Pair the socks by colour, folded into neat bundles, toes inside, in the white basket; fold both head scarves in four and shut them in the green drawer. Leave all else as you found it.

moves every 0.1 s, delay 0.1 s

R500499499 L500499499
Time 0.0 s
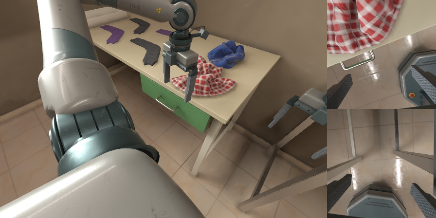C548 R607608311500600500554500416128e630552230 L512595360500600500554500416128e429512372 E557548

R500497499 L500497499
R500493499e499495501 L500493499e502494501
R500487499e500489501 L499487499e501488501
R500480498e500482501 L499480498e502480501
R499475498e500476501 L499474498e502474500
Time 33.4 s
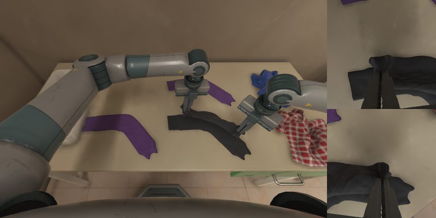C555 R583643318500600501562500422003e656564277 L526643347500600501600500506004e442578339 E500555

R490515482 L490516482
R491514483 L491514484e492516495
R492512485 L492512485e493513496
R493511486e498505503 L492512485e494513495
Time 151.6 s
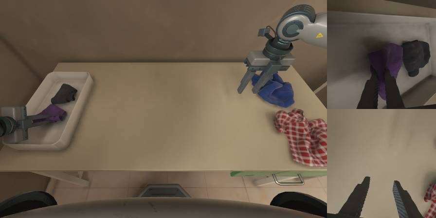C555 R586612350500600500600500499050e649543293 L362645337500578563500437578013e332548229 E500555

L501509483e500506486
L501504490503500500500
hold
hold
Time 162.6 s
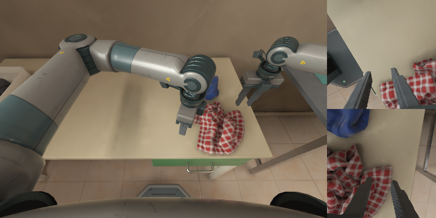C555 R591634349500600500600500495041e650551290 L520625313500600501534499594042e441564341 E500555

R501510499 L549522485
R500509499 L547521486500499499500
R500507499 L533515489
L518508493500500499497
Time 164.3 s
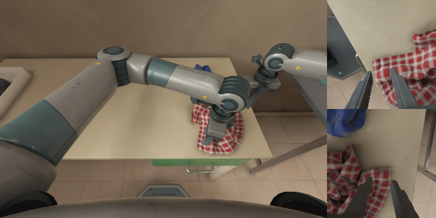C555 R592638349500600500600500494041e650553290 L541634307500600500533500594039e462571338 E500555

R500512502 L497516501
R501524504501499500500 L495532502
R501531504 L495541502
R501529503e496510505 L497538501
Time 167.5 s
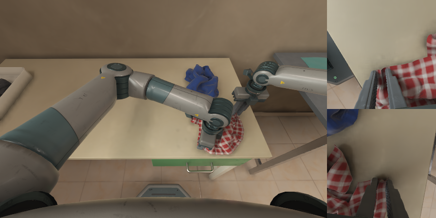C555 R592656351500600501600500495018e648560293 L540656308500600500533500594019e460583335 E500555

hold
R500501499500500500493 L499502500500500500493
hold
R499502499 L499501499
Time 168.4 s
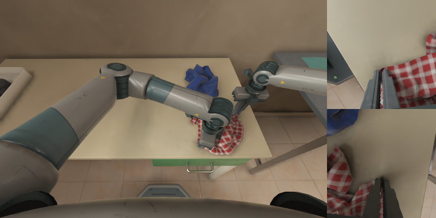C555 R592656351500600500600500495006e648560293 L540656308500600500533500594006e460583335 E500555

R500502499500500499495 L499501499500500500495
hold
R500501499 L499502499
hold
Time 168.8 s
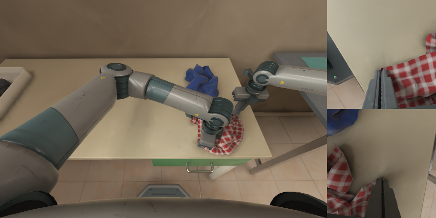C555 R592656351500600500600500495002e648561293 L540656308500600500533500594002e460583335 E500555

R500501499500500500500
hold
R500502499
L499501499
hold
R500501499 L499502499
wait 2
R500495499 L499496499
R500489499 L499490499
R499483499 L499484499
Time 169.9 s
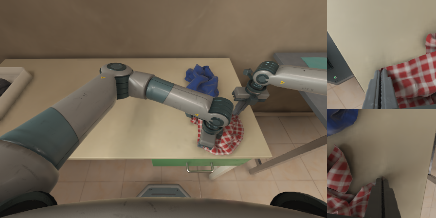C555 R593656351500600500600500495002e648560292 L540656308500600500533500594002e460583335 E500555

R499479498 L498480499500499500500
R499477496500506500500 L495478500
R499476493500513500500 L491476502500498500500
R499476491499519500500 L489476504500497500500
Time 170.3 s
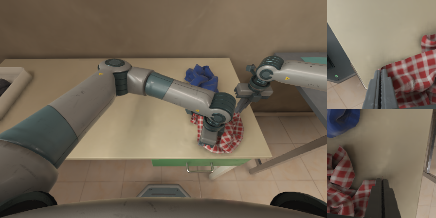C555 R592650350500600500600500494002e649558291 L540650308500600500533500595002e460580336 E500555

R499476489499521500500 L488475505500496500500
R499475489500522500500 L487475505500496500500
R499475489500522500500 L487475505500496500500
R499475488500522500500 L487475504500496501500
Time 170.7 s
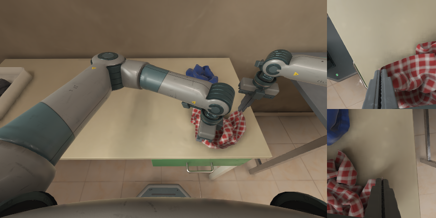C555 R592642347500600500595500470002e651556289 L536642310500600500529500596002e456575338 E500555

R500475488500522500500 L487475505500496501500
R499475489500522500500 L487476505
R500475489500523500500 L487476505500497500500
R499475489500523500500 L487475504500497500500
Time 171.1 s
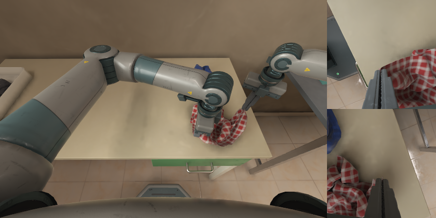C555 R592635344500600500586500450002e652553285 L532635312500600500525500597002e453571340 E500555

R499474489500522500500 L486474505500496500500
R498470488500522500500 L483471507500495500500
R499466487499523500500 L479466511500494500500
R498462486499523500500e503485494 L475463513500494500500e484485502
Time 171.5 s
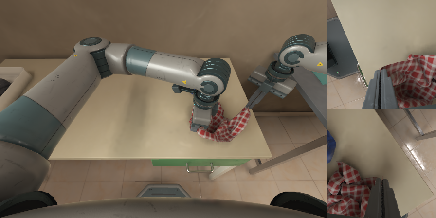C555 R593626340500600500569500427002e654551283 L527625314500600500520500598002e448565341 E500555

R498461486499523500500 L474461514500494500500e473477504
R497461486500523500500 L473461514500494500500e473471503
R497460486500523500500 L473461515500494500500e471455503
R498461486500523500500e500490497 L473461514500494500500e470456500
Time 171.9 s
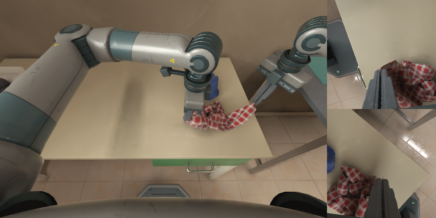C555 R592613336500600500548500412002e655546280 L519612319500600500514500599002e440558342 E500555

R498461486500523500500e501487495 L473461514500494500500
R498461486500523500500e501487495 L473461514500494500500
R497460486500523500500e500488497 L474461514500494500500
R497460486499523500500e500489498 L473460514500493501500
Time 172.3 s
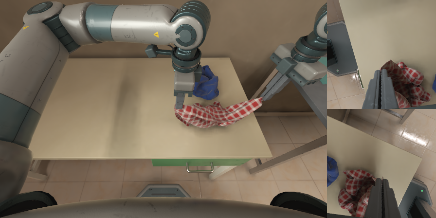C555 R592600332500600501523501403002e656541277 L511600324500600500507500600002e430545342 E500555

R498463486499522500500e499488499 L475463513500494501500e475471494
R499473490499516500500 L482473509e481476495
L489484505e489482496
R499494497 L495494501500499500500e496493498
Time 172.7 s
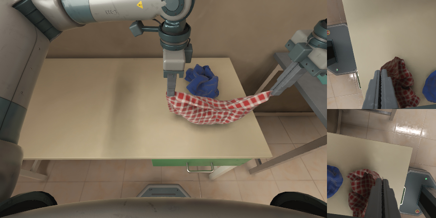C555 R592590328500600500501500400002e657538276 L504590328500600500501500600002e422536341 E500555

hold
hold
L499499499
hold
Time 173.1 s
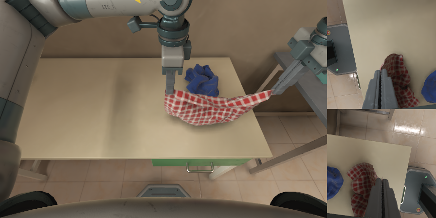C555 R591589328500600500500500400002e656537276 L504589328500600500501500600002e421534340 E500555

R498497499 L499498499
R499494499e499494502 L499494499e501496500
R499488499e499488501 L499488499e501490500
R499481499e499482501 L499481499e501484500
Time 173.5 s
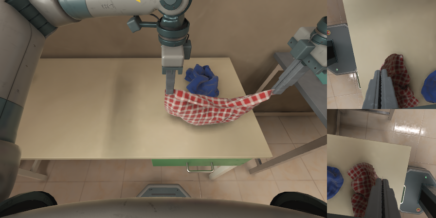C555 R591588328500600499500499400002e656537276 L504588329500600500501500600002e421534340 E500555

R499474499e499479502 L499475498e501479500
R499470499e499476502 L499471498e501475500
R499471499e499475502 L499471498e501475500
R499474499e499476502 L499474499e500477500
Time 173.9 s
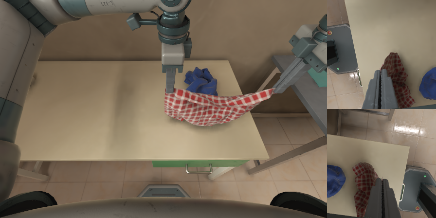C555 R591587328500600500500500400002e656537276 L504587328500600500501500600002e421534340 E500555

R499476499500501499500e499477502 L499477499e501479501
R499475499e499477502 L499476499e501477501
R499475498e500476501 L499475499e500476501
R498471498e500473501 L499471499e500473500
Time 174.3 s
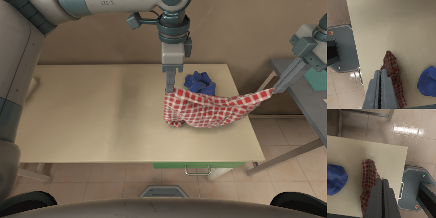C555 R591587328500600500499500400002e656537276 L504587328500600500501500600002e421534340 E500555

R499473498e500474501 L499473499e500475500
R499474499e500475501 L499474499e500476500
R499475499e500477501 L498476499e500478500
R499477499e500478501 L499477499e500479500
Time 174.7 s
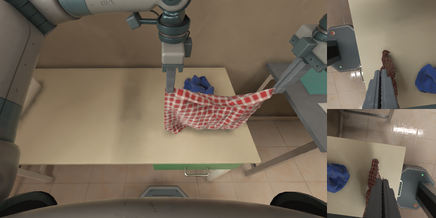C555 R591587328500600500499500400002e656536277 L504587328500600500501500600002e421532340 E500555

R498478499e500479501 L499478499e500480501
R498475499e500477501 L499475498e501477501
R498472499e500475501 L499473498e500475501
R499471499e500473501 L499472498e500474500
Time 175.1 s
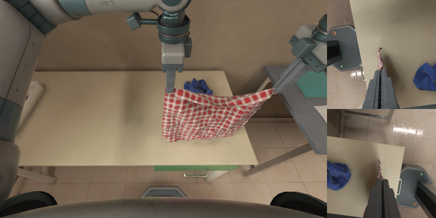C555 R591587328500600500499500400002e656537276 L504587328500600500501500600002e421534340 E500555

R499474498e500475500 L498474498e500476500
R499477499e500478500 L498477499e501479501
R499476499e500477501 L499476499e500478501
R499473499e500475501 L499474499e500476501
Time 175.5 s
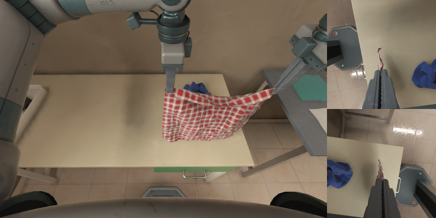C555 R591587328500600500499500400002e656537276 L504587328500600500501500600002e421533340 E500555

R499472499e500473501 L499473499e500474501
R498476498e500473500 L499477498e500476501
R498482498e500480500 L498482498e500482501
hold
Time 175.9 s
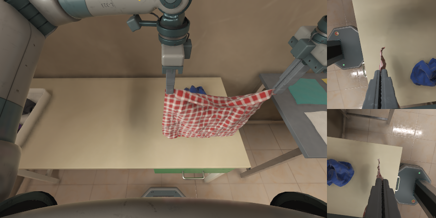C555 R591588328500600500499500400002e656537276 L504588328500600500501500600002e421533340 E500555

hold
hold
hold
L499498499
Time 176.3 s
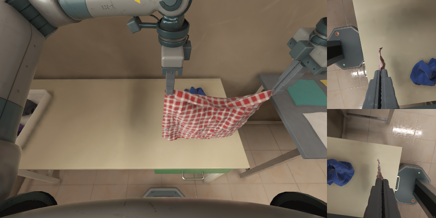C555 R591589328500600500499500400002e656537276 L504589328500600500501500600002e421534340 E500555

hold
hold
hold
R499498499
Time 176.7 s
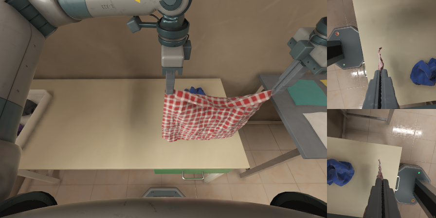C555 R591589328500600500499500400002e656537276 L504588328500600500501500600002e421534340 E500555

hold
hold
hold
hold
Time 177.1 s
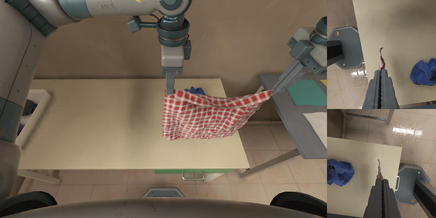C555 R591588328500600500499500400002e656537276 L504588328500600500501500600002e421534340 E500555

hold
hold
hold
hold
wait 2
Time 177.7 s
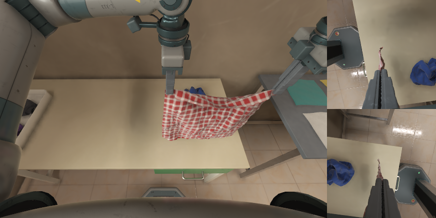C555 R591588328500600500499500400002e656537276 L504588328500600500501500600002e421534340 E500555

hold
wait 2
R500499499 L496499499
R502499499 L494499499
R503499499501500500500 L492499499
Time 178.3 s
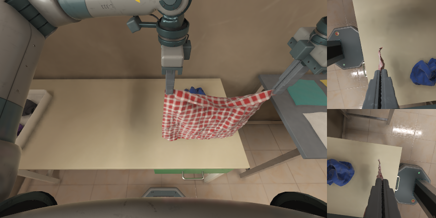C555 R592588328500600500499500400002e656537276 L503588328500600500501500600002e420534340 E500555

R504498498 L491499498
R504498498 L491499498
R504498498 L491499498
R504499499500500501500 L491499498
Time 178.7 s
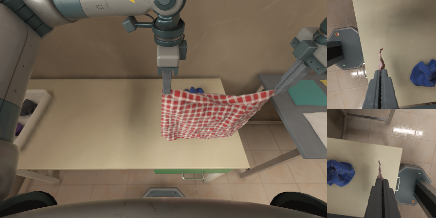C555 R593588328500600500499500400002e657537275 L501588328500600500501500600002e418534339 E500555

R503499499 L491499499
R502499499 L492499499
hold
R500499498
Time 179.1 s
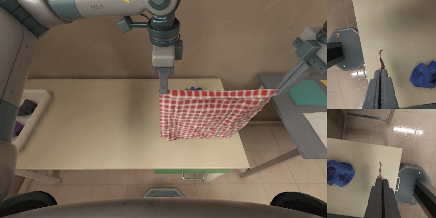C555 R594588328499600500499500400002e657538273 L499588328500600500501500600002e416534339 E500555

L498499498501499500500
hold
hold
hold
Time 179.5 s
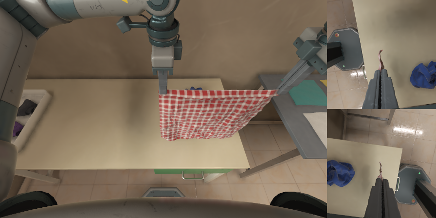C555 R595588328499600500499500400002e658538273 L498588328500600501500499600002e415534339 E500555

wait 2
R487500511 L486501511
R475501523 L475502523
R464501533 L464503534
R459502537 L460503538
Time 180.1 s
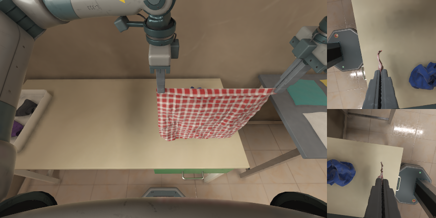C555 R592589331499600500499500400002e655537277 L495589331500600501500499600002e411535339 E500555

R459502538e471490548 L459503538
R461502536 L460502536500500500500
R462502535501500500500 L462502535
R462502535 L462502536
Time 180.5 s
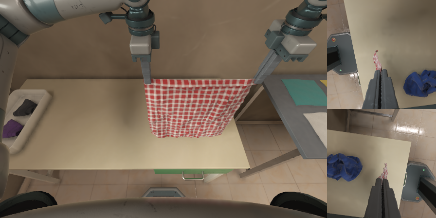C555 R580590343500600499499499400002e648534292 L484590343500600500500500600002e401538334 E500555

R461502536 L461502537
R460502538 L460503538
R459502538 L460503538
R460502537 L460503537
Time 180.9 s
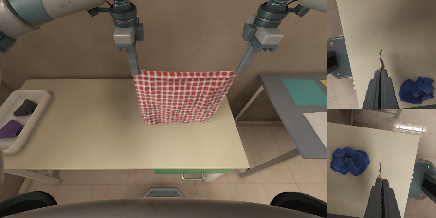C555 R568591355500600499500499400002e636533306 L471591356500600500500500600002e391541331 E500555

R460502536 L461503536
R461502536 L461503536
R461502536e455496533 L461502536
R462502536e456498530 L461502537
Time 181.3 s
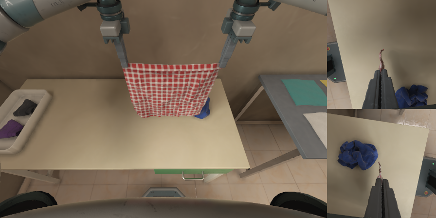C555 R555592367500600499500499400002e624533318 L459592368500600500500500600002e386542328 E500555

R462502536 L461502537
R461502537 L461503537
R461503537 L462503537
R461503536 L462502537501501500500
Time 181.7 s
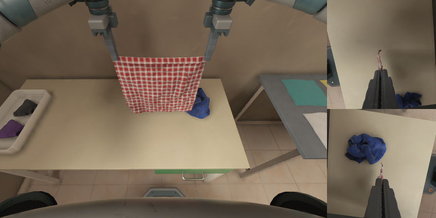C555 R543593380500600499500499400002e610532327 L447594380500600499500501600002e383543326 E500555

R462502536 L462502537
R462502536 L462502537
R462502536 L462502537
R462502536501500499500 L463502537
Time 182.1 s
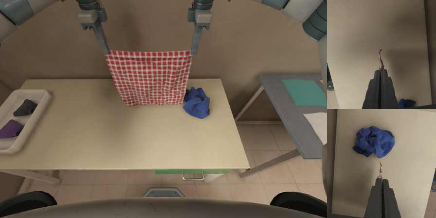C555 R531594392500600499499499400002e594533334 L434595393501600499501501600002e383544326 E500555

R463503536 L463502536
R465504536 L464504535
R475510530 L474510529
R487517523 L486517523
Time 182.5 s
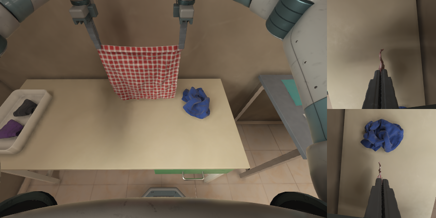C555 R518596404501600499500499400002e574534339 L422596405501600499501501600002e387543328 E500555

R497522518 L497522518
R502526514 L502525514
R503530504 L503529504
R501534492 L501534493
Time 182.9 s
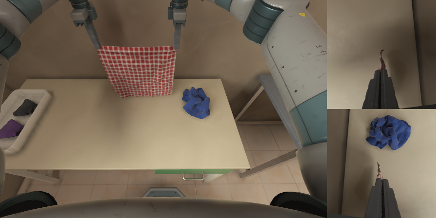C555 R515601411501600500499500400002e564538341 L419601412501600500501500600002e393545331 E500555

R500535480 L500534481
R500532472 L500532472
R501529468 L501529468
R502528467 L502528466
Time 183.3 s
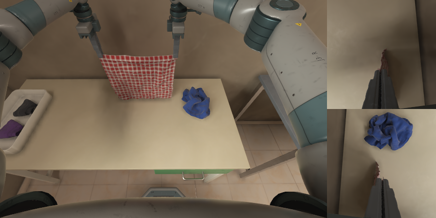C555 R515613408501600500500500400002e569544340 L418614409500600500501500600002e388551328 E500555

R502529466 L502529466
R502531465 L502531464
R501533463 L501532463
R501532462 L500532462
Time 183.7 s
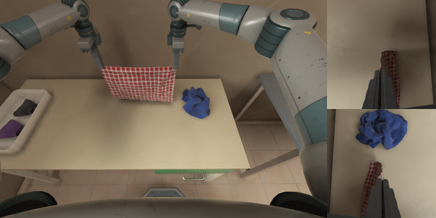C555 R515622399501600501500501400002e578549340 L419622400500600501501499600002e378558323 E500555

R501533462 L501531462
R501532462 L501531462e483515484
R501532463 L501531463e484514484
R501531463 L501531464e485514484
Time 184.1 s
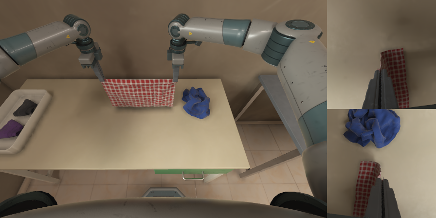C555 R515634386501600501500501400002e585554338 L419634387500600500501500600002e370563316 E500555

R501531464e511515496 L501531464e486514484
R502531464 L501530463
R501530464 L501530463
R501530464 L501530464
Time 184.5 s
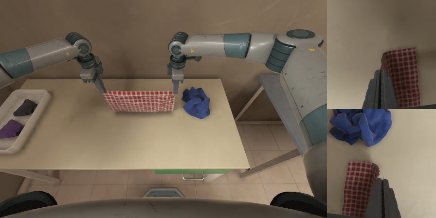C555 R515644375501600500500500400002e589559337 L419645376500600500501500600002e365567310 E500555

R501531464 L501530464
R501531464 L501530464
R501531464 L501530464
R501530464 L500530464499500500500
